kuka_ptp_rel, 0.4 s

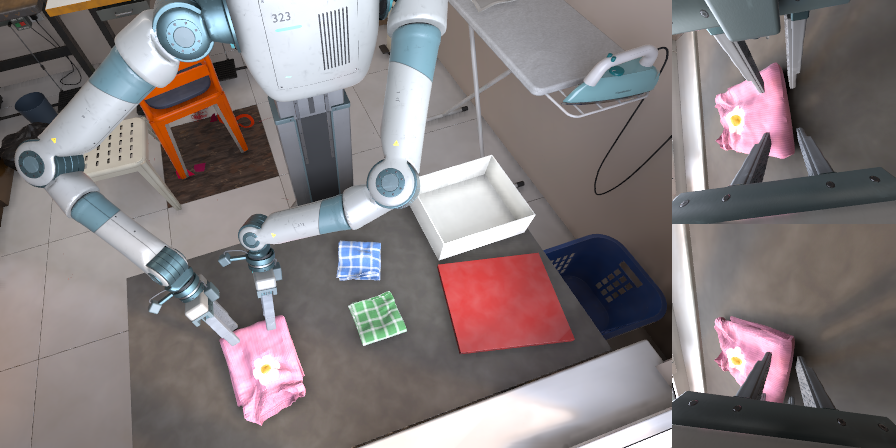R joints 9 65 -50 108 -138 35 -54, 475 -372 38, 42 28 -86, -88 -10 -46, 45. L joints 54 -17 -113 75 27 -73 27, 464 -272 39, 48 -16 -86, -88 -9 -47, 48. Torso joints 829. Base. Camera 865 -131 1048, -53 9 -85, 27 96 -7

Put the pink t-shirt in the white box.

R: PTP_REL {A1 -0.09, A2 -0.75, A3 0.04, A4 -0.74, A5 -0.77, A6 -0.07, A7 -0.11}
R: GRIP(40.4)
L: PTP_REL {A1 -0.56, A2 -0.18, A3 -0.02, A4 -1.39, A5 -0.08, A6 0.73, A7 -0.56}
L: GRIP(40.8)
